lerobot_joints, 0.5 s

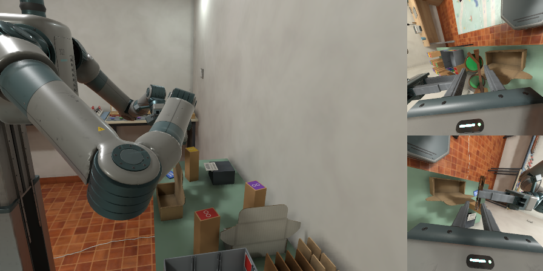R joints 52 46 -62 127 85 -61 66, 461 -21 301, -4 70 -71, -4 71 70, 36. L joints 32 39 -47 133 69 -73 74, 426 45 259, 3 -70 -71, -4 71 -70, 55. Torso joints 885. Base. Camera 381 -886 619, 21 93 -31, 98 -21 3
{"right_j1.pos": 51.6, "right_j2.pos": 45.8, "right_j3.pos": -62.0, "right_j4.pos": 126.7, "right_j5.pos": 85.1, "right_j6.pos": -61.3, "right_j7.pos": 65.6, "right_grip.pos": 28, "left_j1.pos": 32.4, "left_j2.pos": 38.8, "left_j3.pos": -47.3, "left_j4.pos": 133.3, "left_j5.pos": 68.6, "left_j6.pos": -73.5, "left_j7.pos": 73.9, "left_grip.pos": 43, "t1.pos": 885.5, "forward.pos": 0.0, "left.pos": 0.0, "turn_left.pos": 0.0}

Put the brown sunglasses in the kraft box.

{"right_j1.pos": 51.6, "right_j2.pos": 45.8, "right_j3.pos": -62.0, "right_j4.pos": 126.7, "right_j5.pos": 85.1, "right_j6.pos": -61.2, "right_j7.pos": 65.6, "right_grip.pos": 28, "left_j1.pos": 31.7, "left_j2.pos": 37.2, "left_j3.pos": -48.4, "left_j4.pos": 132.4, "left_j5.pos": 66.5, "left_j6.pos": -73.0, "left_j7.pos": 73.8, "left_grip.pos": 41, "t1.pos": 885.5, "forward.pos": -0.1, "left.pos": 0.1, "turn_left.pos": 0.0}
